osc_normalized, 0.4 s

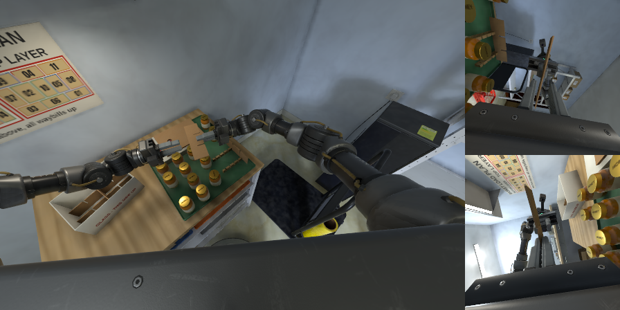R 546 94 249, -31 95 0, 0 0 -100, 2. L 518 179 249, 31 -95 0, 0 0 100, 25. Base. Head -5 55. Camera 122 -6 728, 57 -5 -82, -8 -100 0

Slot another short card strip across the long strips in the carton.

[0.003, 0.001, 0.002, 0.000, 0.000, 0.000, 1.00, 0.009, -0.021, 0.005, 0.000, 0.000, -0.007, 0.54, 0.000, 0.000, 0.000, 0.000, 0.000]
